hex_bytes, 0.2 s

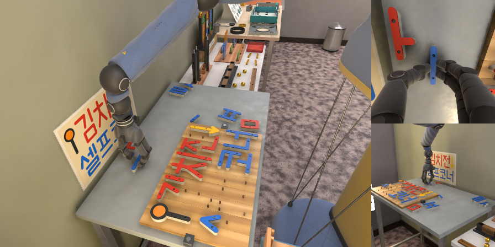R -227 698 668, 5 100 -1, 95 -6 -31, 10, tips 0 -16 176, 15 15 178, -15 17 178. Base. Camera 724, -3 62 78, 100 5 0

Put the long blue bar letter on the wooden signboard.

7FD7FE7CA800800800FFF8008008008007E47F78007E27EF800800800
